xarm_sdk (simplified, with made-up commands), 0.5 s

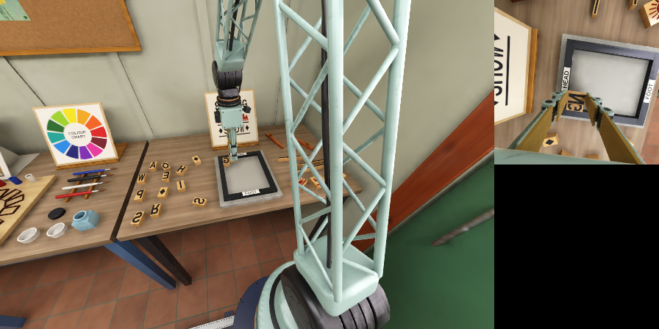R 626 -76 86, 0 0 -100, -96 29 0, 49. Base. Head -29 43. Camera 52 169 584, 64 -36 -68, -49 -87 0
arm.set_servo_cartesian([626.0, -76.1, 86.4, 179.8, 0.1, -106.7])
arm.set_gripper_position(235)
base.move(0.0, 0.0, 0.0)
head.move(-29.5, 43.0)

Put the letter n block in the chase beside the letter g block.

arm.set_servo_cartesian([626.0, -75.1, 63.0, 179.8, 0.1, -106.7])
arm.set_gripper_position(197)
base.move(0.0, 0.1, 0.0)
head.move(-29.3, 43.0)
